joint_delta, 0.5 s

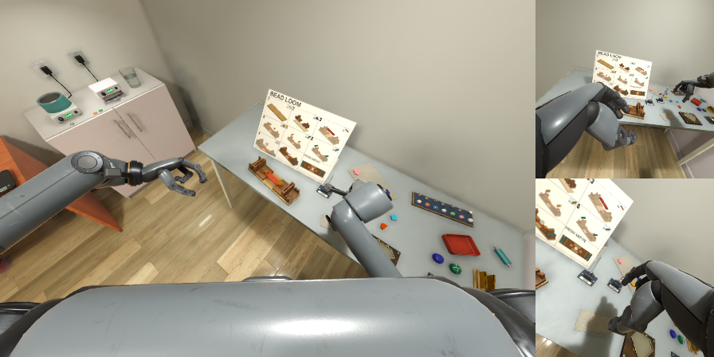R joints -22 29 -23 138 -17 -91 67, 382 -281 182, 0 1 -100, 77 -64 0, 45, tips 17 5 124, 27 89 125, 6 44 75, -13 41 66. L joints -19 77 5 129 121 -47 3, 398 201 282, -32 -69 -64, -91 42 0, 34, tips 17 -21 123, 26 -72 124, 6 -72 124, -13 -41 67. Torso joints 807. Base. Camera 121 -2 729, 55 -1 -83, -2 -100 0

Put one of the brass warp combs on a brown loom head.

R497558719420699607396499t500500500i500499500m500500500r500500500 L500500500500500500500499t500500500i500500500r500500499 B500500500
